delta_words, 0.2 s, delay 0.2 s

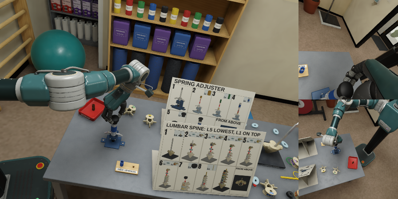R -38 669 586, 0 100 0, -76 0 -65, 28, tips 15 25 124, 23 68 125, 5 68 125, -10 43 56, -22 42 51. Base. Camera 846, 11 67 73, 99 -16 0

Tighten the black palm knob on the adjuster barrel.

R right 1 down 3 near 1 cw 51 close 15t506540482i498478493m501481491r500500500l501499501 B500500500
